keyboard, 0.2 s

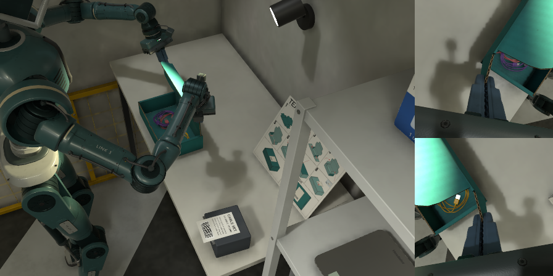R -26 1064 1071, 4 93 37, 100 -6 5, 2. L -158 1065 1365, 29 93 -21, -70 6 -71, 2. Base. Camera 2072, 0 73 68, 100 0 0

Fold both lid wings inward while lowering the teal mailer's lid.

R> a10 f2 i1 e12 z2 L> a7 f1 s8 k1 q12 l1 z2
